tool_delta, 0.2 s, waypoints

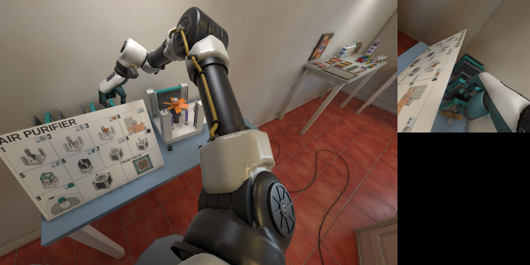R -302 392 517, -1 100 0, -92 -1 -40, 22, tips 15 28 124, 24 66 125, 6 65 125, -10 40 66, -21 39 60. Base. Head -64 42. Camera 610, 6 70 71, 100 -9 0

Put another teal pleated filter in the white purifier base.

R501500499500500500499t500500500i500500500m500500500l500500500 B519507514 E501500
